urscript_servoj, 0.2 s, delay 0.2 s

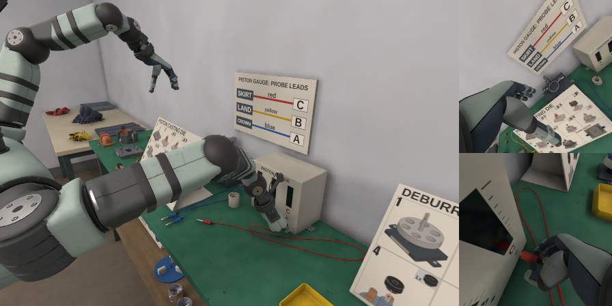R joints 106 20 39 68 51 -2 85, 662 -274 40, 63 28 -72, -21 -83 -51, 2, tips 13 28 90, 17 48 92, 5 38 52, -9 36 47. L joints 155 14 52 70 70 -36 -37, 541 148 451, 0 0 -100, -100 0 0, 81, tips 13 10 103, 18 -89 104, 3 -89 105, -11 -90 102. Torso joints 742. Base. Camera 42 -616 570, 68 63 -38, 68 -74 0
servoj([1.8442, 0.3424, 0.6890, 1.1797, 0.8824, -0.0317, 1.4856]) # right
rq_move(250) # right
set_thumb([0.013, 0.028, 0.090]) # right
set_index([0.017, 0.048, 0.092]) # right
set_middle([0.005, 0.038, 0.052]) # right
set_ring([-0.009, 0.036, 0.047]) # right
servoj([2.7065, 0.2414, 0.9008, 1.2186, 1.2247, -0.6270, -0.6454]) # left
rq_move(0) # left
set_thumb([0.013, 0.010, 0.103]) # left
set_index([0.018, -0.089, 0.104]) # left
set_middle([0.003, -0.089, 0.105]) # left
set_ring([-0.011, -0.090, 0.102]) # left
set_torso([0.742])
set_base([0.000, 0.000, 0.0000])

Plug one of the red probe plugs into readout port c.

servoj([1.7989, 0.2917, 0.6739, 1.0263, 0.8597, -0.0981, 1.4368]) # right
rq_move(255) # right
set_thumb([0.017, 0.047, 0.079]) # right
set_index([0.019, 0.029, 0.078]) # right
set_middle([0.005, 0.038, 0.053]) # right
set_ring([-0.009, 0.037, 0.046]) # right
servoj([2.6994, 0.2359, 0.8964, 1.2077, 1.2216, -0.6296, -0.6491]) # left
set_base([0.000, 0.000, 0.0002])
